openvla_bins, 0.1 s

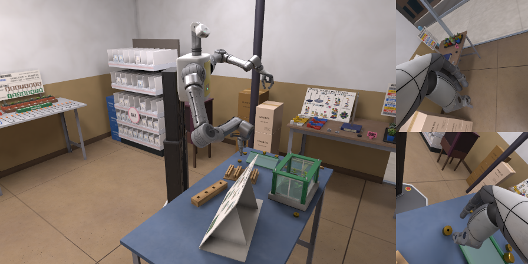R 279 130 1748, 3 93 37, 4 -37 93, 21, tips 14 24 134, 16 76 135, 7 47 80, -11 43 72. L 552 -359 2130, 2 93 37, -100 1 3, 18, tips 16 -34 134, 26 -68 135, 7 -68 135, -11 -44 71. Base. Camera 851, -2 -93 -37

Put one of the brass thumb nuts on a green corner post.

128 129 129 128 128 128 52 128 128 128 128 128 128 128 128 128 128 128 128 128 128 128 128 128 128 44 128 128 128 128 128 128 128 128 128 128 128 128 128 128 128
